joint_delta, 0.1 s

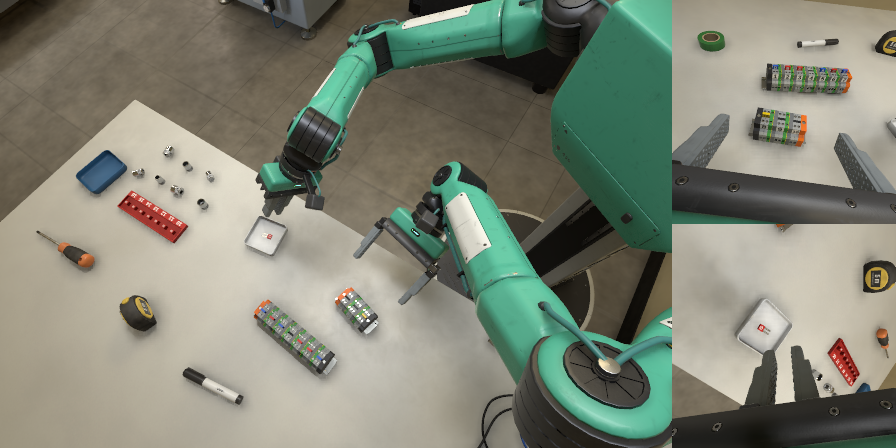R joints 58 41 -51 106 -137 88 -49, 688 -229 132, 57 1 -82, 81 13 57, 16. L joints 102 0 -117 114 -131 103 137, 539 -19 118, 80 29 -52, 34 -94 0, 110. Torso joints 625. Camera 635 147 777, -8 -41 -91, -93 37 -9

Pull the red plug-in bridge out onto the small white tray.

done
